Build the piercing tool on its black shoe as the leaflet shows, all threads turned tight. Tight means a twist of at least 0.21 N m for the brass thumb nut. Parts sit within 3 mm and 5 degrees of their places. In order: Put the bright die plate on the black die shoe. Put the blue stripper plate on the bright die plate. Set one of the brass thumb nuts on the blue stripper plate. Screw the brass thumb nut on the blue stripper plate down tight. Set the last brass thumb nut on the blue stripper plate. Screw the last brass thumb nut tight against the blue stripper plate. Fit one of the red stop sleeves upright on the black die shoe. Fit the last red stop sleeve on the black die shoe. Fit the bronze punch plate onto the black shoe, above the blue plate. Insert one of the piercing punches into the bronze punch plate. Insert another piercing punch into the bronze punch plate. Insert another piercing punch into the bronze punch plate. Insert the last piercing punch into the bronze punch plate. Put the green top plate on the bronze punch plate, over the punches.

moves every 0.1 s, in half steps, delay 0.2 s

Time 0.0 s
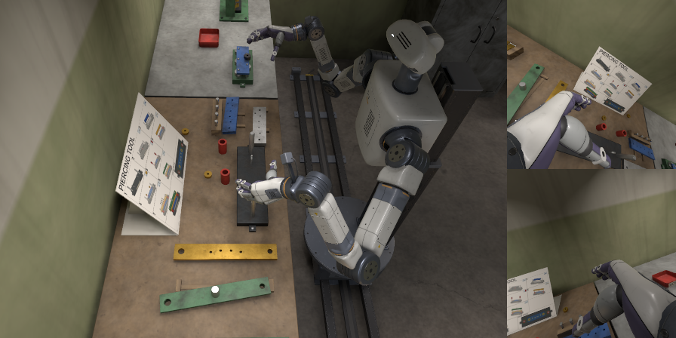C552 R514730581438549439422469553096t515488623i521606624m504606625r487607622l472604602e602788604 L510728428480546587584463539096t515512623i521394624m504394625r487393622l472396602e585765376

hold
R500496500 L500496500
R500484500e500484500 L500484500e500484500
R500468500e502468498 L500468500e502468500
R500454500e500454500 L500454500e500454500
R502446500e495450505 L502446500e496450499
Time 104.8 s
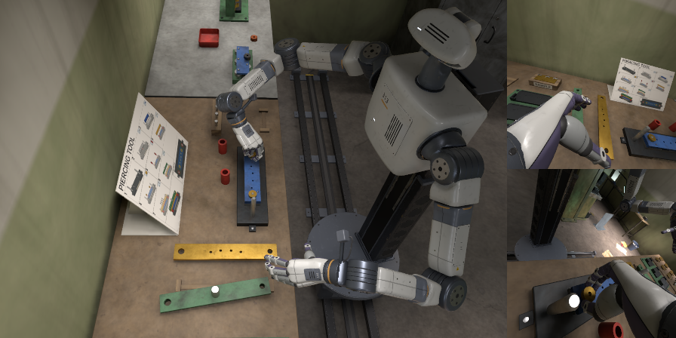C552 R508781491500600499572500431022t515527624i524564626m505564625r489543556l478542551e540725566 L532746374472564571593500537096t515512623i521394624m504394625r487393622l472396602e639759357

R500510500t503521493m500491496
R500506500500508502500
R500502500500524500500
R500502500500536500500t502522493m500491497e517492528
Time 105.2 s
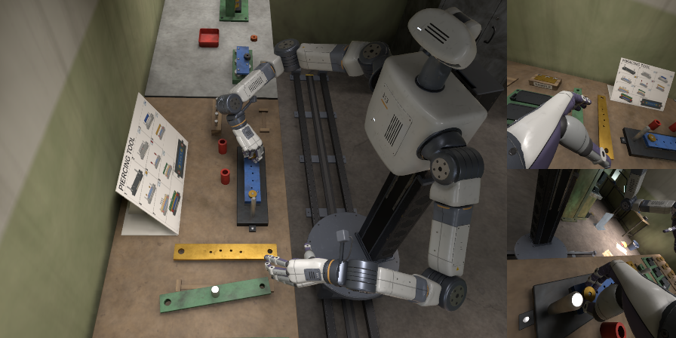C552 R508783491500600499572500431021t515528624i524564626m505564625r489543556l478542551e540726566 L532746374472564571593500537096t515512623i521394624m504394625r487393622l472396602e639759357

R500502500500540500500i498488496
R500502500500540500500t503523493
R500502500500540500500
R500502500500532500500t504522493
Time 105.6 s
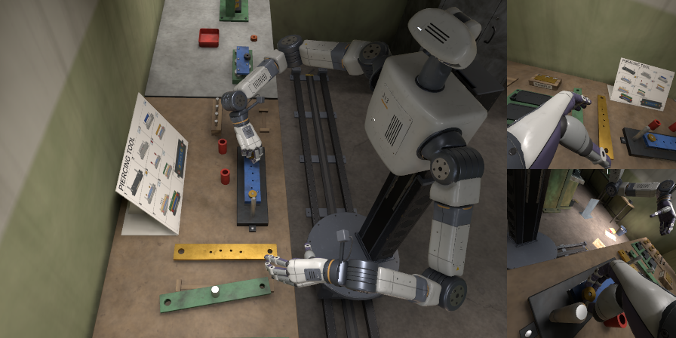C552 R508783491500600500553500415021t514528624i524563626m506564625r489543556l478542551e543724571 L532746375472564571593500537096t515512623i521394624m504394625r487393622l472396602e639759357

hold
R500502500500504500500t504520494
hold
hold
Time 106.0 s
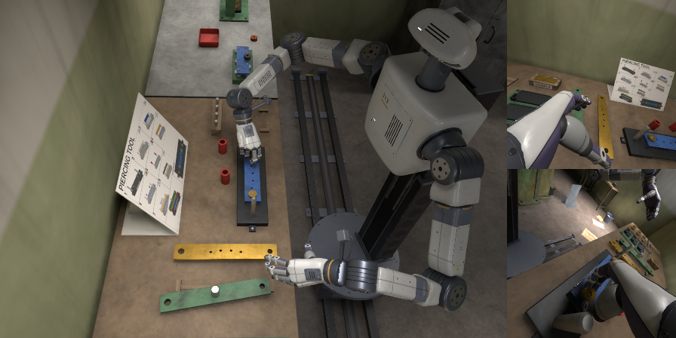C552 R508783491500600500537500407021t514528624i524563626m506564625r489543556l478542551e546724575 L532746375472564571593500537096t515512623i521394624m504394625r487393622l472396602e639759357

Rt501510498i499495499m500496499
Rt499500500i500500501m500500501
Rt500498500i500502500m500502500
Rt500496500i500504500m500504500
Rt500491500i500512499m500511499r500499502l500499501
Rt501487500i499516499m500515499r501496503l501498505
Rt501491500i499511500m501511500r500499505l500499503
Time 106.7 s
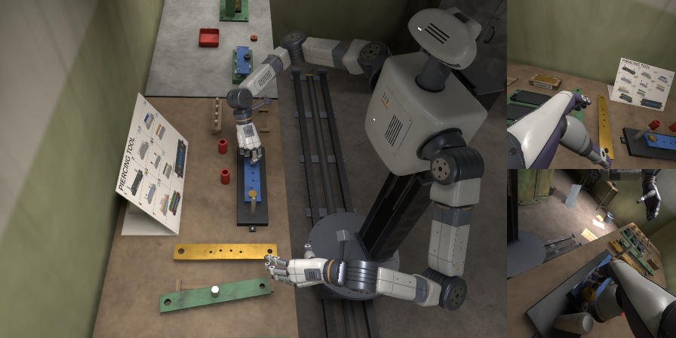C552 R508783491500600500537500407026t514525624i524566626m506566626r489543556l478542551e546724575 L532746374472564571593500537096t515512623i521394624m504394625r487393622l472396602e639759357

Rt501496500m501505500r500499503l501498505
Rr500501505l501499504
Ri500499500
R501500494r500501503
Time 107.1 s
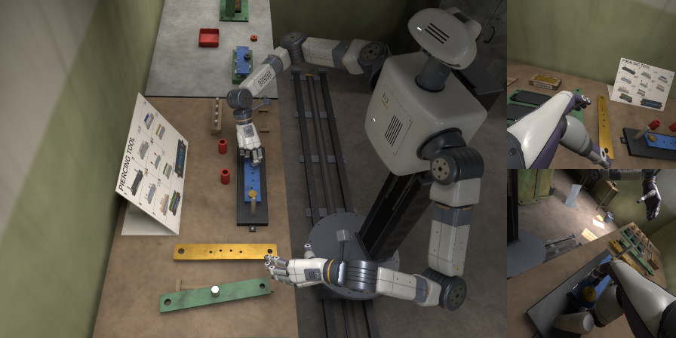C552 R508784491500600500537500407051t515514624i524580626m506580625r490541561l478540556e546724575 L532746374472564571593500537096t515512623i521394624m504394625r487393622l472396602e639759357

R505498485500502500500r500500502l500500502
R511498478
R518500473
R521500476r500499501
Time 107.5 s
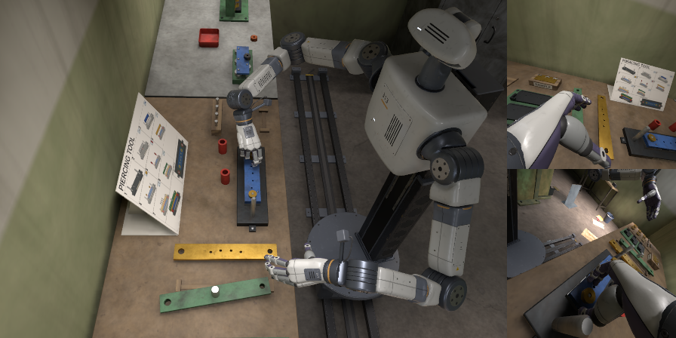C552 R509783489500600500536500407051t515514624i524579626m507580625r490541565l479539559e546724574 L532746374472564571593500537096t515512623i521394624m504394625r487393622l472396602e639759357

R521500480500500500500t500504500
R516500483t501510500
R512500482t501514500
R506500481t500517500
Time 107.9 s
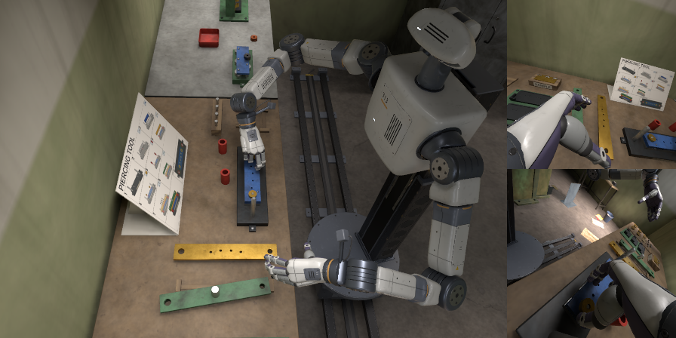C552 R512783486499600500536501407061t514503624i524579626m507580625r490540566l478539560e545725574 L532746375472564571593500537096t515512623i521394624m504394625r487393622l472396602e639759357

R501500478t498519499
R496500479t496521499
R490500480t492522498
R483498484t489516498
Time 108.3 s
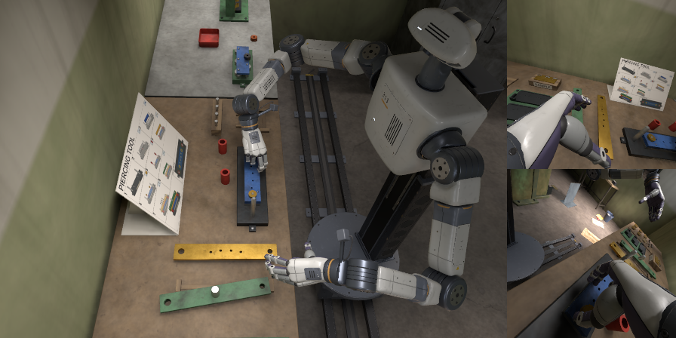C552 R513784484500600501536501407058t524507624i524579626m507580625r490540566l478539560e545726572 L532746375472564571593500537096t515512623i521394624m504394625r487393622l472396602e639759357

R478498489
R480500500t488501500
R484502507t492495501
R488500510t494491501
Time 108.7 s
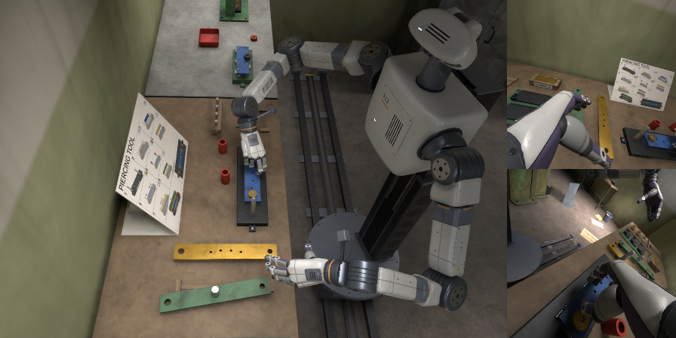C552 R511783481500600500536500407036t516529622i524579626m507580625r490540566l478539560e543726570 L532746374472564571593500537096t515512623i521394624m504394625r487393622l472396602e639759357

R491500512t498489502
R495502515t501486502
R498504518t504484502
R505504517t506483502
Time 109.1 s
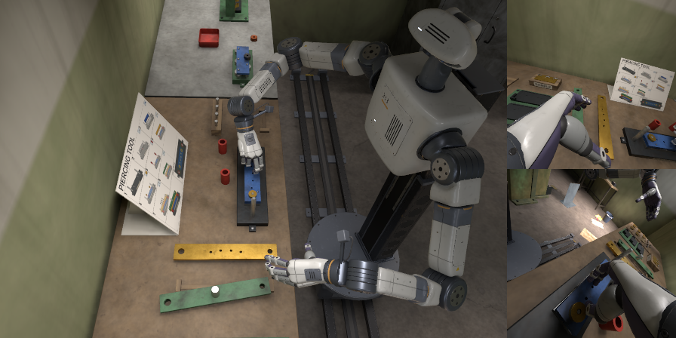C552 R509783482499600500536500407037t508528622i524579626m507580625r490540566l478539560e543726570 L532746374472564571593500537096t515512623i521394624m504394625r487393622l472396602e639759357

R511504517t509484501
R518502514t513488501
R521500506t514495501
R520500500t512502501e504492509
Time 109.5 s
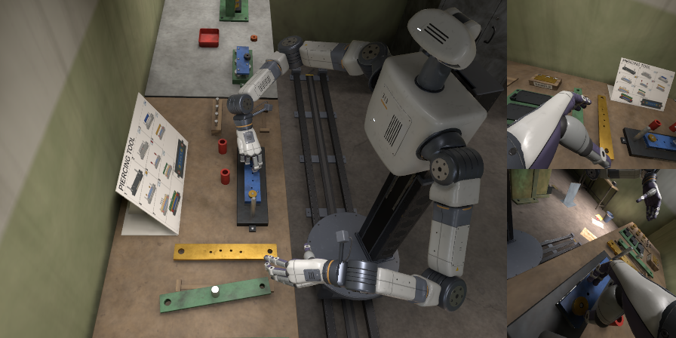C552 R508784485499600500537500407053t505511624i524579626m507580625r490540566l478539560e544726572 L532746374472564572593500537096t515512623i521394624m504394625r487393622l472396602e639759357

R516500493t508507501
R510500490t504509500
R507500487t500510500
R505500485t498512500
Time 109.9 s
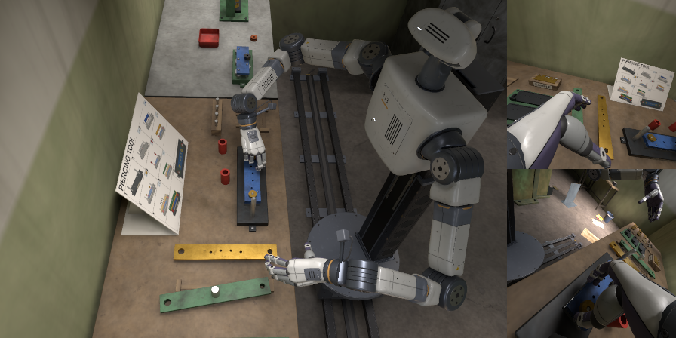C552 R512784485499600500536500407061t521504625i524579626m507580625r490540566l478539560e545724573 L532746375472564571593500537096t515512623i521394624m504394625r487393622l472396602e639759357

R502500482t496513500
R495500483t494514500
R489500483t492513499
R484500489t491510499
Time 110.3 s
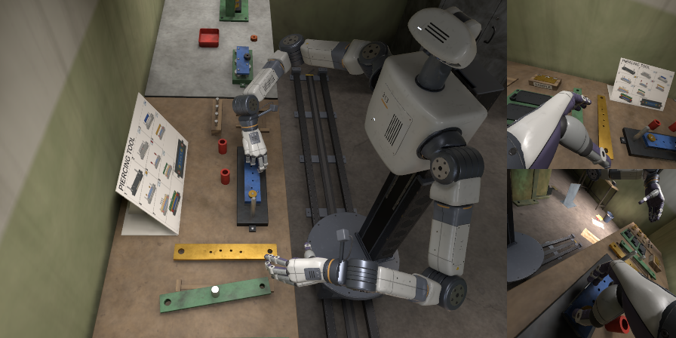C552 R513784484500600500536500407057t525508624i524579626m507580625r490540566l478539560e545725573 L532746375472564571593500537096t515512623i521394624m504394625r487393622l472396602e639759357

R479500492
R476500495t487506500
R477500501t484499500
R481502510t483493500
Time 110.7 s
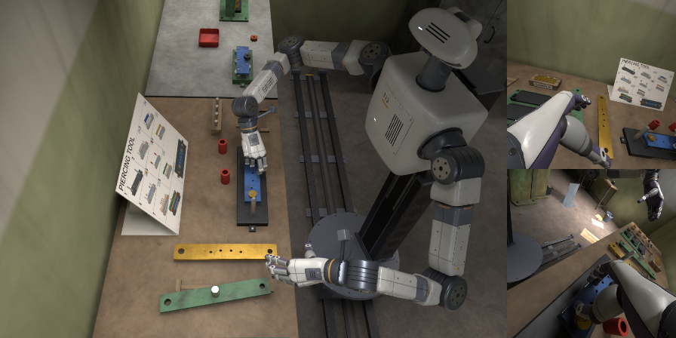C552 R512784482500600500535500407042t527522623i524579626m507580625r490540566l478539560e543726571 L532746375472564571593500537096t515512623i521394624m504394625r487393622l472396602e639759357

R487504516t485489500
R492504519t491485501
R498504520t497484502
R505504517t501485502
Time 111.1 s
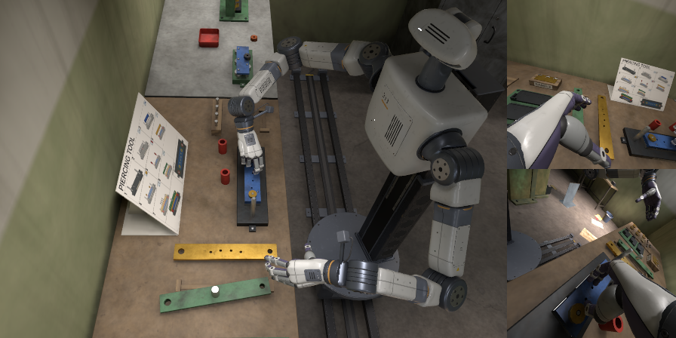C552 R509783482499600500536500407039t506526622i524579626m507580625r490540566l478539560e543726570 L532746374472564572593500537096t515512623i521394624m504394625r487393622l472396602e639759357

R509502514t505488501
R514502511t509492501
R515502507t512496501
R516502501t514501501
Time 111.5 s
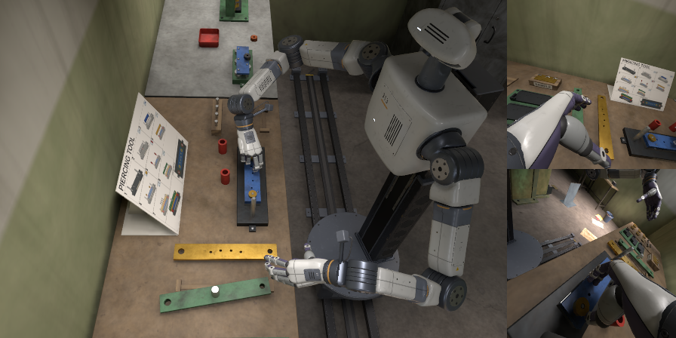C552 R509784485499600500536500407054t501511623i524579626m507580625r490540566l478539560e544725572 L532746374472564572593500537096t515512623i521394624m504394625r487393622l472396602e639759357

R517500495t514505501
R516500491t512509501
R513500486t509513501
R508500483t504515500
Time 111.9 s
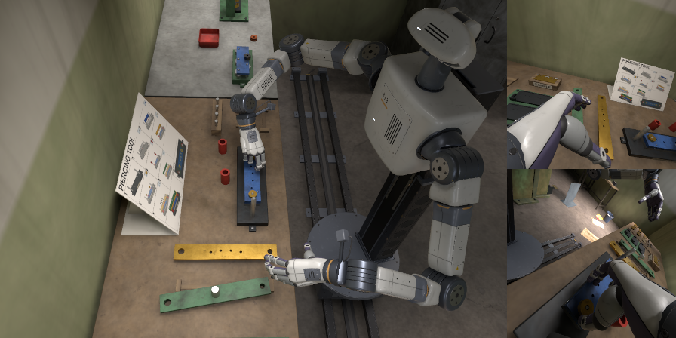C552 R511784486499600500536501407063t512502624i524579626m507580625r490540566l478539560e545725573 L532746375472564571593500537096t515512623i521394624m504394625r487393622l472396602e639759357

R502500482t500517500
R495500483t497516500
R489500485t495513499
R484500489t493509499
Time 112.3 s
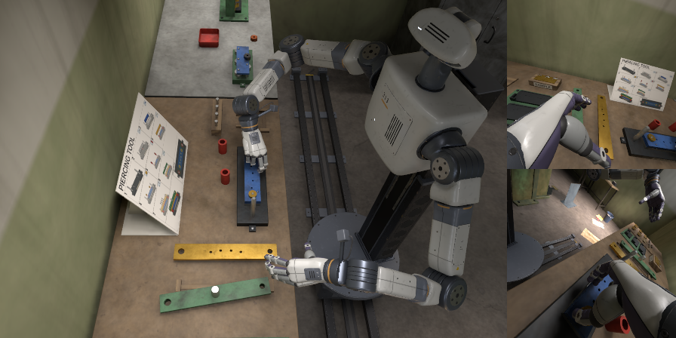C552 R513784484500600500536500407055t525509624i524579626m507580625r490540566l478539560e545725572 L532746375472564571593500537096t515512623i521394624m504394625r487393622l472396602e639759357

R481500492t491503500
R480502498t488498501
R482502507t486494501
R483502513t486490501
